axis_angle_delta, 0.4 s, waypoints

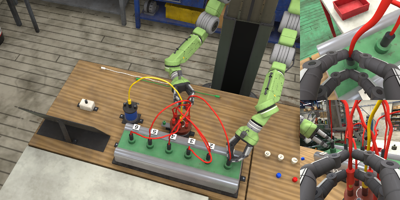R 587 -193 993, 86 51 0, 51 -86 0, 2, tips 19 -8 144, 18 10 146, -18 12 145, -18 -12 145. L 784 55 954, 65 -33 -68, -49 -87 -4, 2, tips 18 9 145, 18 -9 147, -18 -5 146, -18 4 146. Base. Camera 1535 -44 2252, -58 -20 -79, -30 95 -2

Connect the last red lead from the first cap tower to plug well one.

right position: 0.6 -0.9 -1.1; rotation: -0.97 0.23 -0.01 0.5; gripper: 0.0; thumb: -0.1 2.8 -1.8; index: 0.0 -4.1 -3.1; middle: 0.0 -4.3 -3.0; ring: 0.0 4.2 -3.0
left position: 0.0 0.1 -0.1; rotation: 0.08 0.95 0.31 0.1; gripper: 2.2; thumb: 0.0 1.2 0.1; index: 0.0 -1.2 0.0; middle: 0.0 -1.5 0.1; ring: 0.0 1.7 0.0
base: 0.0 0.0 0.0
